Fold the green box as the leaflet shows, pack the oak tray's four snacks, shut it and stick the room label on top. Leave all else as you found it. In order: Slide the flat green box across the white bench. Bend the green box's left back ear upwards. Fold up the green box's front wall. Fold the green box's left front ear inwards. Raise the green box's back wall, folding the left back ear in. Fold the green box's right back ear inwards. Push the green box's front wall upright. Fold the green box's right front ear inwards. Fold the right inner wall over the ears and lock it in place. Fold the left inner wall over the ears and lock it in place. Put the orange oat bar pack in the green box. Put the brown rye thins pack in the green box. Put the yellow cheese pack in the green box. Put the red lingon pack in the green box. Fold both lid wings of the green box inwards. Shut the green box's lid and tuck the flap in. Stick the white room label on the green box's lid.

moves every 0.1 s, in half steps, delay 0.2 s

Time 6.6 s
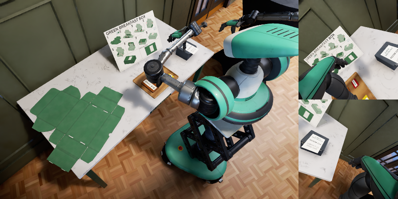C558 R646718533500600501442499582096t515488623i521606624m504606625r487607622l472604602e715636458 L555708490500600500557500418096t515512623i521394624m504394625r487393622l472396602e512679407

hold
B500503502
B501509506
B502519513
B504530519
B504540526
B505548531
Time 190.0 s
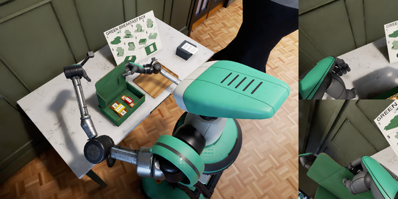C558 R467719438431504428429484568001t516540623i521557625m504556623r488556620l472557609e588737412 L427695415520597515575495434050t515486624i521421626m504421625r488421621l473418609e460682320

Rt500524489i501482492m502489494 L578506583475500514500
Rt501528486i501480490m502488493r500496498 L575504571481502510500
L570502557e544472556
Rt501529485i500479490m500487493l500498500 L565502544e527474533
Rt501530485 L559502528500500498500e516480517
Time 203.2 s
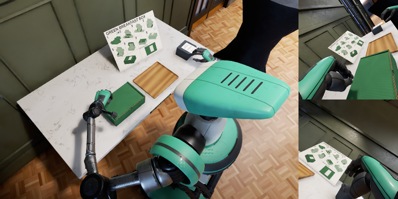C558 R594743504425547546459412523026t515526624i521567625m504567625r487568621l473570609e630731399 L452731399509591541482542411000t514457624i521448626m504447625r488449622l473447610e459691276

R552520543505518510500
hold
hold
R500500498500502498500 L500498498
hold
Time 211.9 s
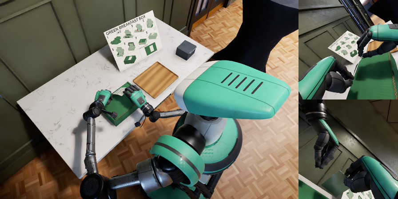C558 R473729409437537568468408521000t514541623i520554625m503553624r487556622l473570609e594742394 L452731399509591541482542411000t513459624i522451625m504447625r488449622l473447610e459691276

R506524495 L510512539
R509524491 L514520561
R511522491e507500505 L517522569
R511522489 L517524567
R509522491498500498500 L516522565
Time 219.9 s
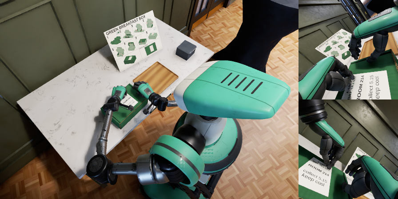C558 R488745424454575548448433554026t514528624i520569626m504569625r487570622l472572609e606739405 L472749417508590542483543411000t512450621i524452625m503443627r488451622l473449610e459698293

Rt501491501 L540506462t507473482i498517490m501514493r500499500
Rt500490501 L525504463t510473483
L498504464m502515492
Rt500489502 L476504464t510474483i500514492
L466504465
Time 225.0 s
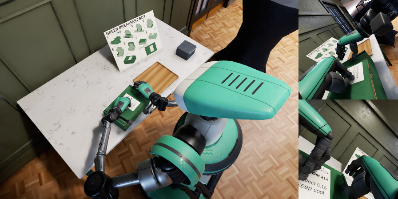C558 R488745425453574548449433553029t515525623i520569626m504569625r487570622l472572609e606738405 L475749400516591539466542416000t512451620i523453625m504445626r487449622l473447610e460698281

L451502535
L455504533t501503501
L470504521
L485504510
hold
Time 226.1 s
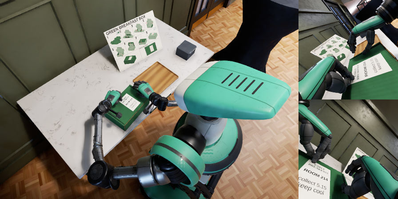C558 R488742425454575548448433554047t515511625i521572626m504572625r487573622l472575609e606738406 L463745408516591539466542416000t512452620i523453625m504444626r487448622l472446610e459697288

R528442576518494518500t500517502 L456458416496494500500i499485500l500491500
R528444582518494520500t500521502 L451458414496496502500t501506501i500493499r500494500l500493500
R528448584520492520500 L451462412496496500500t501502501i499492499
R526452578518494518500 L449462415496496500500t501500501i498497499
R517470551513496511500 L451462412496496500500t501500501i498499499
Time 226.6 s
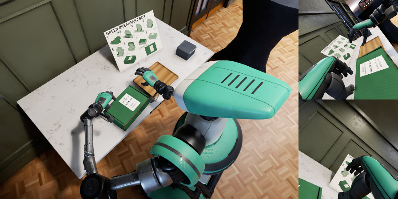C558 R494725442443562554456421543054t515510625i521579626m504579625r487580622l472582609e617729419 L452731391513592537468540414029t512476623i524433627m504431626r487430622l472430610e460690271

R506488520 L454464420496496500500t501500501e515466446
R500498502502500502500 L469476447i499500499
Lt501499500
Lt501499500i499500499
Lt501499500
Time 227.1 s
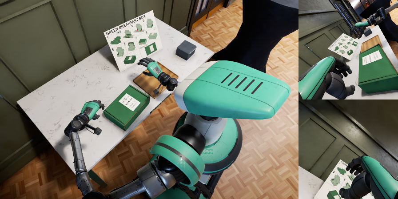C558 R496720450437553557460415535051t515513625i521579626m504579625r487580622l472582609e621725422 L442723373512593536471538412031t514477624i522431626m504431626r487430622l472428610e463684261

hold
hold
L500500498
R500500498
hold
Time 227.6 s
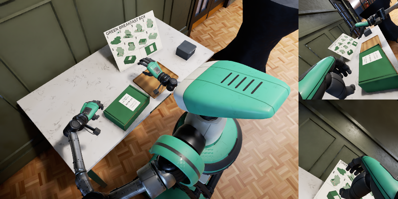C558 R496720450437553557460415535051t515513625i521579626m504579625r487580622l472582609e621725422 L442724373512593535471537412030t514475624i521431625m504431626r487430622l472428610e463684261

hold
hold
hold
hold
hold
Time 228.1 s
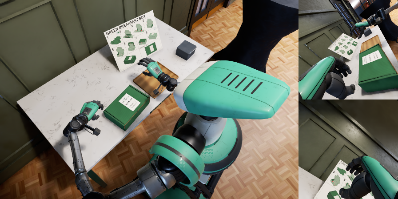C558 R496720450437553557460415535051t515513625i521579626m504579625r487580622l472582609e621725421 L442724373512593535471537412030t514475624i521431625m504431626r487430622l472428610e463684261

hold
hold
hold
hold
hold
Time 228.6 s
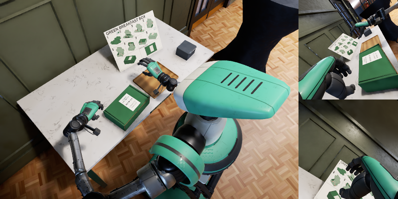C558 R496720450437553557460415535051t515513625i521579626m504579625r487580622l472582609e621725421 L442724373512593535471537412030t514475624i521431625m504431626r487430622l472428610e463684261

done
